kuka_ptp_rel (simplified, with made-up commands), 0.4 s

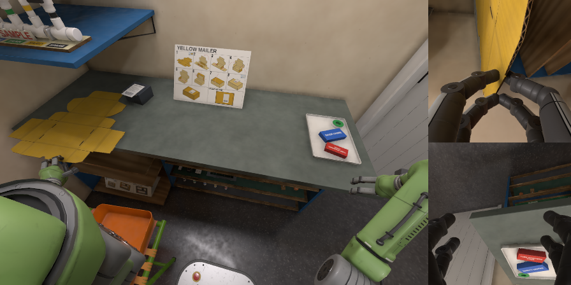R joints 32 -10 59 83 56 -142 -55, 476 -443 907, 32 -20 -93, 23 97 -13, 112, tips 18 -64 147, 18 64 147, -18 65 147, -18 -65 147. L joints 75 10 18 63 72 -39 -56, 367 795 811, 69 68 -26, -19 -18 -96, 0, tips 19 8 147, 18 -7 146, -18 -6 147, -18 5 147. Torso joints 626. Base. Head 14 50. Camera 107 20 1468, 62 15 -77, 24 -97 0

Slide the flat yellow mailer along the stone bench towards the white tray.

R: PTP_REL {A1 -0.06, A2 0.03, A3 -0.02, A4 -0.03, A5 -0.05, A6 0.01, A7 0.03}
L: PTP_REL {A1 2.31, A2 -5.84, A3 2.15, A4 5.49, A5 0.27, A6 -3.40, A7 1.81}
L: SET_thumb({thumb_x 0.0, thumb_y -3.3, thumb_z -1.4})
L: SET_index({index_x 0.0, index_y 4.5, index_z -2.4})
L: SET_middle({middle_x 0.0, middle_y 4.1, middle_z -2.9})
L: SET_ring({ring_x 0.0, ring_y -5.4, ring_z -2.2})
